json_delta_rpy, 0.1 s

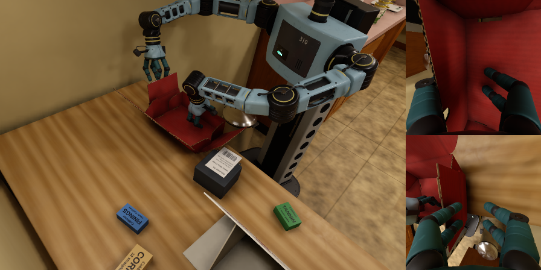R 552 -266 908, 3 38 -93, 28 -89 -35, 36, tips 18 -27 131, 19 26 131, -19 25 131, -19 -28 132. L 435 -66 804, -31 -9 -95, 90 29 -32, 40, tips 19 26 129, 19 -31 131, -19 -30 131, -19 24 129. Base. Camera 912 633 1541, -41 -58 -70, -87 48 11

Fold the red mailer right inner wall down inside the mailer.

{"right": {"position": {"x": -4.5, "y": 11.8, "z": 1.2}, "rotation": {"roll": -0.5, "pitch": -0.6, "yaw": 0.0}, "grip": 0.34}, "left": {"grip": 0.37, "index": {"index_x": 0.0, "index_y": -1.9, "index_z": -0.3}, "middle": {"middle_x": 0.0, "middle_y": -1.4, "middle_z": 0.0}, "ring": {"ring_x": 0.0, "ring_y": 1.0, "ring_z": 0.0}}}
